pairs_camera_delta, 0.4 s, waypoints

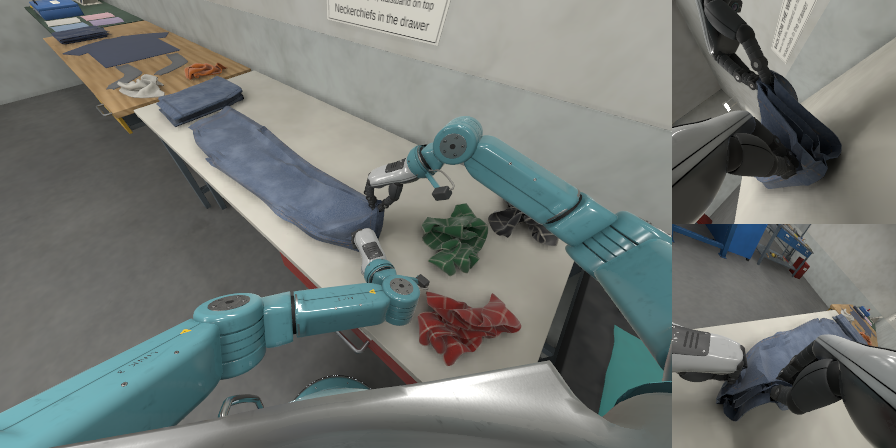R 107 -43 569, 0 62 79, -93 -29 23, 0, tips 17 45 122, 19 58 126, 4 53 123. L 62 57 626, -19 11 98, 28 96 -6, 0, tips 14 -46 125, 22 -50 126, 5 -46 125. Base. Head -8 52. Camera 1388, 0 -62 -79

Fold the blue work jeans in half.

R: position x=+0 y=-3 z=-5 thumb thumb_x=+2 thumb_y=+22 thumb_z=-11 index index_x=+0 index_y=-22 index_z=-10 middle middle_x=+1 middle_y=-6 middle_z=-3 | L: position x=-2 y=+14 z=-26 rotation rx=-2.2 ry=+0.4 rz=+3.0 thumb thumb_x=+1 thumb_y=+6 thumb_z=+0 index index_x=-1 index_y=-3 index_z=+0 middle middle_x=-1 middle_y=-7 middle_z=+0 | base forward=+0 left=+0 turn_left=+0.0
